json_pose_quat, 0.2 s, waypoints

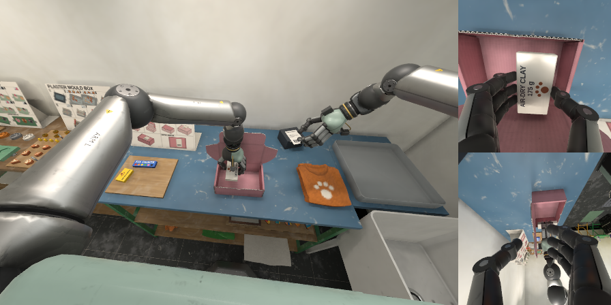R 619 -241 1115, 0 64 -77, -100 -1 -1, 42, tips 0 -30 145, 23 29 146, 0 29 146, -23 29 147. L 558 37 935, 0 1 -100, -1 100 1, 51, tips 0 34 145, 23 -35 146, 0 -35 146, -23 -34 146. Base. Head 6 49. Camera 134 6 1540, 65 7 -76, 10 -99 0
{"right": {"position": [0.619, -0.241, 1.115], "rotation": [0.245, -0.668, 0.660, 0.240], "gripper": 0.042, "thumb": [0.000, -0.030, 0.145], "index": [0.023, 0.029, 0.146], "middle": [0.000, 0.029, 0.146], "ring": [-0.023, 0.029, 0.147]}, "left": {"position": [0.558, 0.037, 0.935], "rotation": [0.001, -0.005, 1.000, 0.003], "gripper": 0.051, "thumb": [0.000, 0.034, 0.145], "index": [0.023, -0.035, 0.146], "middle": [0.000, -0.035, 0.146], "ring": [-0.023, -0.034, 0.146]}, "base": [0.000, 0.000, 0.000], "head": [0.104, 0.854]}

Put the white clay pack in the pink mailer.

{"right": {"rotation": [0.246, -0.665, 0.663, 0.240], "index": [0.023, 0.029, 0.147], "middle": [0.000, 0.028, 0.147]}, "left": {"position": [0.562, 0.034, 0.860], "rotation": [0.001, 0.003, 1.000, 0.002], "gripper": 0.036, "thumb": [0.000, 0.017, 0.140], "index": [0.023, -0.024, 0.145], "middle": [0.000, -0.024, 0.144], "ring": [-0.023, -0.024, 0.144]}, "base": [-0.001, 0.000, 0.000], "head": [0.107, 0.854]}
